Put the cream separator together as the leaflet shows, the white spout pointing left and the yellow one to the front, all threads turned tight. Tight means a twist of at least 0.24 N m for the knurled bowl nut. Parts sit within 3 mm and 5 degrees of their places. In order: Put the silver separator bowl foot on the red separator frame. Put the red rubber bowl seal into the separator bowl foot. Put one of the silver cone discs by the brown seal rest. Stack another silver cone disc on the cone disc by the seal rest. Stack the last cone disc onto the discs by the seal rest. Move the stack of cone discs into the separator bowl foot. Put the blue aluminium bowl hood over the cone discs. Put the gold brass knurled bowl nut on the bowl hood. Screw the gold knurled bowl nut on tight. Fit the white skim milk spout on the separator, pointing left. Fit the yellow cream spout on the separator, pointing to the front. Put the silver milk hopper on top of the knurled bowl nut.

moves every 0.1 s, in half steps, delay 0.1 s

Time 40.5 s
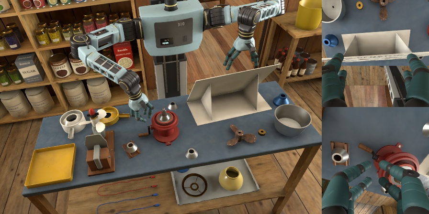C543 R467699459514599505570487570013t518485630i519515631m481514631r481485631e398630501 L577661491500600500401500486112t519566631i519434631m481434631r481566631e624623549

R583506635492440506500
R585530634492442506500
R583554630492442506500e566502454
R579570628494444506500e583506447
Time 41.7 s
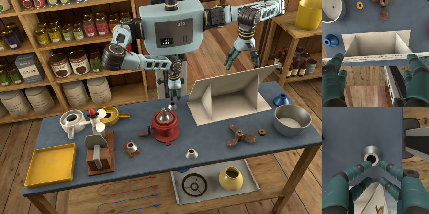C543 R501724511500600500497500600013t518485630i519515631m481514631r481485631e436638483 L578662491500600500401500486112t519566631i519434631m481434631r481566631e624623549

R501504506
hold
hold
hold
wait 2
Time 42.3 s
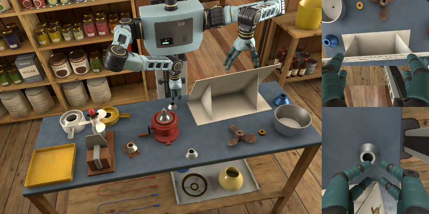C543 R502725512500600500495500600013t518485630i519515631m481514631r481485631e438639483 L577662491500600500401500486112t519566631i519434631m481434631r481566631e624623549

R496500502 L495498503
L494498501
hold
R498500501
hold
R498500501
hold
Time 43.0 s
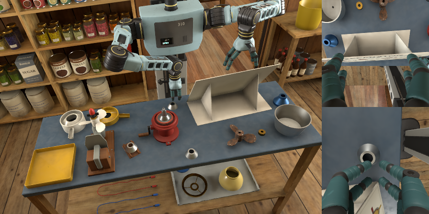C543 R502725512500600500495500600013t518485630i519515631m481514631r481485631e438639483 L577661491500600500401500486112t519566631i519434631m481434631r481566631e624623549

R496510502
R496528502
R496542502
R496542502
R496532502
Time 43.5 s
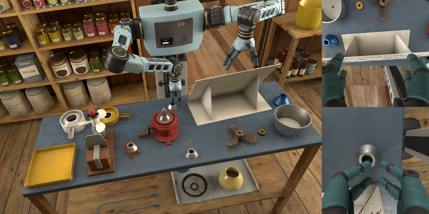C543 R501730512500600501495499600013t518485630i519515631m481514631r481485631e439643483 L577661491500600500401500486112t519566631i519434631m481434631r481566631e624623549

R498518501
hold
hold
hold
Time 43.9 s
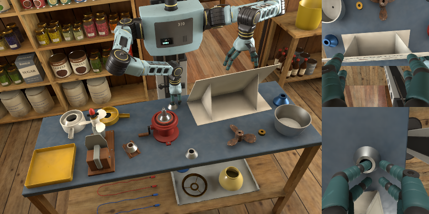C543 R501733512500600500495500600013t518485630i519515631m481514631r481485631e439644483 L577661491500600500401500486112t519566631i519434631m481434631r481566631e624623549

Rt500503500i500495500m500496500r500505500
hold
Rt500503500
Rt500504500i500495500m500496500r500505500
Rt500504501i500499500m500496501r500505500
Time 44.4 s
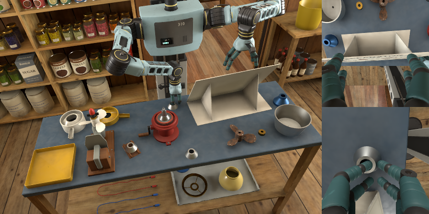C543 R501733512500600500495500600006t518488631i519511631m481511631r481490631e439644483 L577661491500600500401500486112t519566631i519434631m481434631r481566631e624623549

Rt500499500m500496500r500505500
Rm500496500r500504500
Rt500503499i500494498m500497499r500503499
Rt500508498i500490496m500493496r500507496
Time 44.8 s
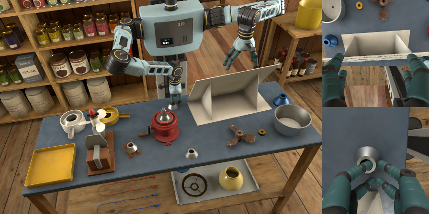C543 R501733512500600500495500600007t518488631i519511631m481508631r481494632e439644483 L577661491500600500401500486112t519566631i519434631m481434631r481566631e624623549

Rt500510497i500487494m500489494r500511494
hold
Ri500487494
Ri500488495
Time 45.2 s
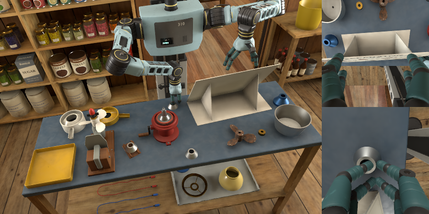C543 R501733512500600500495500600002t518490631i519509631m481506630r481495630e439644483 L577661491500600500401500486112t519566631i519434631m481434631r481566631e624623549

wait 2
R495476498e496480500
R491452491
R475424470500498500500
R458408447503494501500
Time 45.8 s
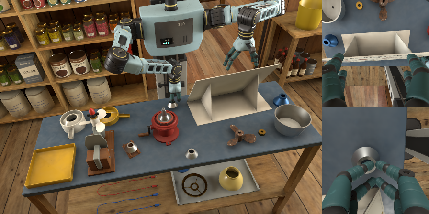C543 R500726510500600500495500600001t518491631i519508631m481506630r481495630e436639483 L577662491500600500401500486112t519566631i519434631m481434631r481566631e624623549

R442398425505492502500
R432396411505492502500
R428398403505492502500
R424404400506492503500
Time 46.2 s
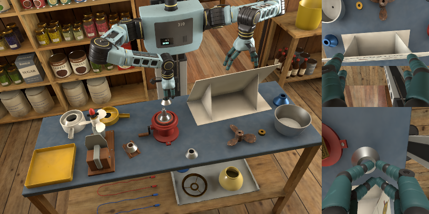C543 R491711498500600503491497600001t518491631i519508631m481506630r481495630e422631487 L577661491500600500401500486112t519566631i519434631m481434631r481566631e624623549

R421410395508492502500 L499498503
R419422391508490502500
R414446385508490502500e452492533
R409478381506490503500e470500520
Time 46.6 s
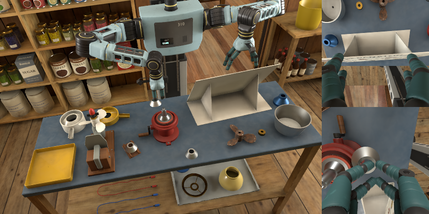C543 R478697480499600507486493599001t518491631i519508631m481506630r481495630e407626495 L577661491500600500401500486112t519566631i519434631m481434631r481566631e624623549

R409518381506490503500
R414552385506490503500
R417576390506490503500
R421588395504492503500
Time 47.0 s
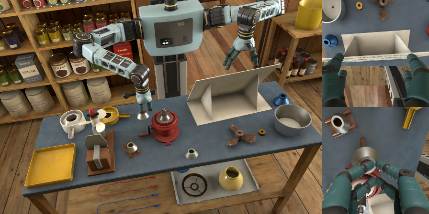C543 R463700461498599512481487597001t518491631i519508631m481506630r481495630e403628498 L577661491500600500401500486112t519566631i519434631m481434631r481566631e624623549

R426590403504492503500
R433584413501492502500
R446568433501494502500
R461548453
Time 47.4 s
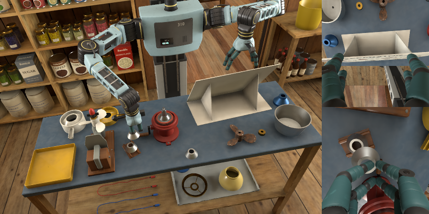C543 R451715444497599516476484596001t518491631i519508631m481506630r481495630e407636494 L577661491500600500401500486112t519566631i519434631m481434631r481566631e624623549

R477528474
Rt500508496i500490496
R496504497498498501500
hold
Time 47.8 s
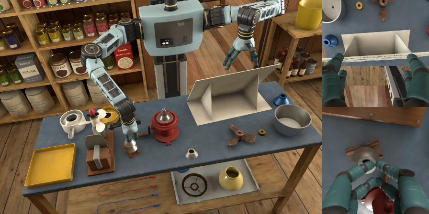C543 R447719440496599516475484595000t518492630i519508631m481506630r481495630e410639492 L577661491500600500401500486112t519566631i519434631m481434631r481566631e624623549

hold
R501500502498500501500
hold
R499498503
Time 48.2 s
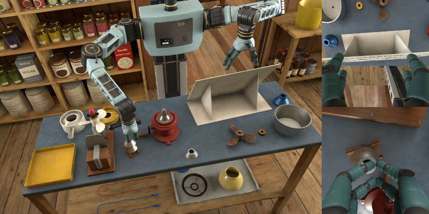C543 R447720439496599516475484595000t518492630i519508631m481506630r481495630e410639492 L577661491500600500401500486112t519566631i519434631m481434631r481566631e624623549

Rt500506498i500489495
R498498501503500501500
R500500500508500502500
R502504499514500506500
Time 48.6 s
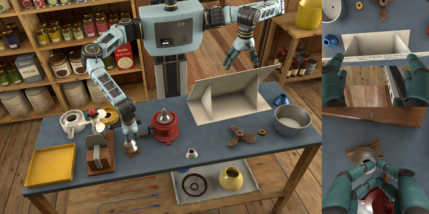C543 R447720439495598517475482595000t518492630i519508631m481506630r481495630e411639491 L577661491500600500401500486112t519566631i519434631m481434631r481566631e624623549

R504508498520500508500
R504516498517500507500
R503530501
R501536502
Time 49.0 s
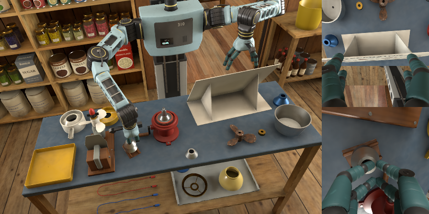C543 R448722439492596526476472593000t518492630i519508631m481506630r481495630e417642488 L577661491500600500401500486112t519566631i519434631m481434631r481566631e624623549

R499534503
R499524503
R499514503
hold
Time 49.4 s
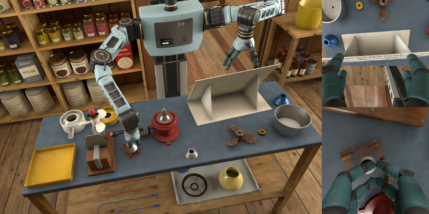C543 R448727439492596527476472593000t518492630i519508631m481506630r481495630e419645487 L577661491500600500401500486112t519566631i519434631m481434631r481566631e624623549

hold
hold
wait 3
R499496503
hold
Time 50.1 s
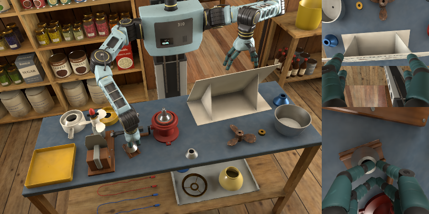C543 R448728439492596527476472593000t518492630i519508631m481506630r481495630e419645487 L577661491500600500401500486112t519566631i519434631m481434631r481566631e624623549

hold
hold
Rt500505498i500491497m500493497r500507497
R499498503t500502499i500497499m500498499r500502499
R500496504t500499500i500501500m500501500r500499500
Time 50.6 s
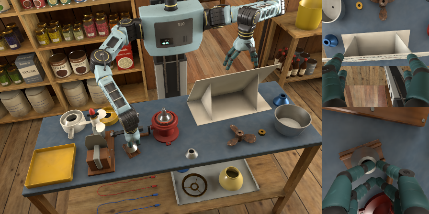C543 R448727439492596527476472593001t518492630i519509631m481506630r481495630e419645488 L577661491500600500401500486112t519566631i519434631m481434631r481566631e624623549

R500494504t500497500i500503500m500503500r500497500
R498492505t500495500i500505500m500505500r500495500
R497486504m500505500r500495500
R499468503m500505500r500494500
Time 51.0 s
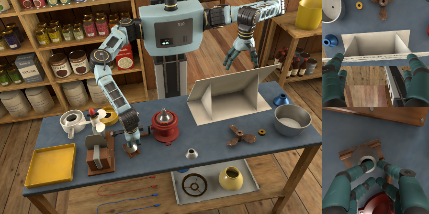C543 R448727439492596527476472593006t518489630i519511631m481509631r481492631e419645488 L577661491500600500401500486112t519566631i519434631m481434631r481566631e624623549

R499454503
R500456500r500497500
R500472500
R500486500t500499500r500499500
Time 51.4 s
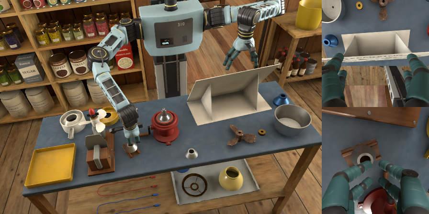C543 R448721439492596527476472593011t518486631i519514632m481514631r481487631e417642488 L577661491500600500401500486112t519566631i519434631m481434631r481566631e624623549

hold
hold
hold
B501501500
